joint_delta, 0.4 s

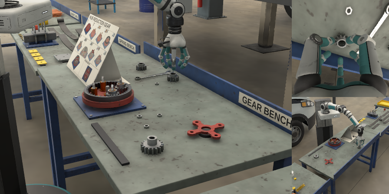R joints -29 76 50 0 54 -63, 675 344 77, 0 0 -100, -5 100 0, 59, tips 0 -37 146, 36 -12 146, 22 30 146, -22 31 147, -36 -12 147. Torso joints 864. Base. Camera 846 -1333 584, -17 92 -37, 98 17 -2

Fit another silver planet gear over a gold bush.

R497525486500489503501t500499500i500500500m500500500r500500500l500500500 B500500500
